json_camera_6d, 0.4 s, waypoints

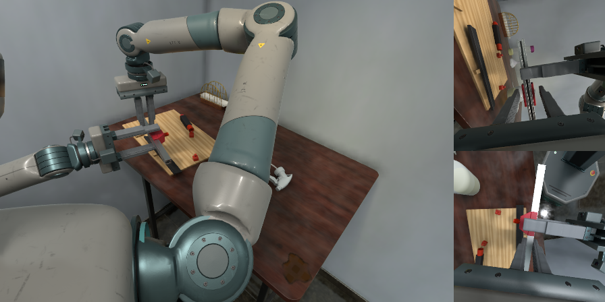R -245 -70 780, -7 80 60, -86 26 -45, 16. L -210 -42 748, 86 -27 44, 6 -79 -61, 52. Base. Camera 565, 7 -80 -60
{"right": {"position": [-0.245, -0.070, 0.780], "rotation": [0.511, 0.548, -0.662, -0.857, 0.259, -0.446], "gripper": 0.016}, "left": {"position": [-0.210, -0.042, 0.748], "rotation": [-0.512, -0.545, 0.664, 0.060, -0.794, -0.606], "gripper": 0.052}, "base": [0.000, 0.000, 0.000]}

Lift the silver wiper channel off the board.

{"right": {"position": [-0.244, -0.070, 0.780], "rotation": [0.508, 0.547, -0.665, -0.858, 0.258, -0.444], "gripper": 0.000}, "left": {"position": [-0.207, -0.043, 0.749], "rotation": [-0.513, -0.549, 0.660, 0.069, -0.792, -0.606], "gripper": 0.012}, "base": [0.000, 0.000, 0.000]}
